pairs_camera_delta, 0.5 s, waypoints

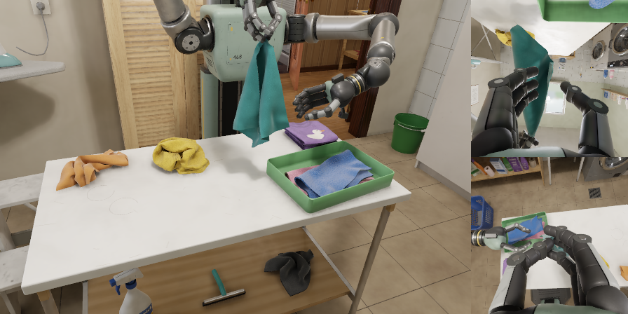R 78 -306 843, 21 97 -7, -94 19 -28, 0, tips 0 -2 142, 23 0 144, 0 14 149, -23 0 143. L 195 -127 945, -88 48 -7, 34 50 -80, 36, tips 0 27 145, 23 -26 147, 0 -26 147, -23 -26 147. Base. Camera 1374, 3 -86 -51

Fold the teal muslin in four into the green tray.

R: position x=+0 y=+0 z=+0 thumb thumb_x=+0 thumb_y=+6 thumb_z=-3 index index_x=+0 index_y=+1 index_z=+0 middle middle_x=+0 middle_y=-14 middle_z=-5 ring ring_x=+0 ring_y=+0 ring_z=+0 | L: position x=-40 y=+21 z=-16 rotation rx=-0.6 ry=+2.4 rz=+3.0 grip=+1 thumb thumb_x=+0 thumb_y=+1 thumb_z=+0 index index_x=+0 index_y=+0 index_z=+0 middle middle_x=+0 middle_y=+1 middle_z=+0 ring ring_x=+0 ring_y=+0 ring_z=+0 | base forward=+0 left=+0 turn_left=+0.0
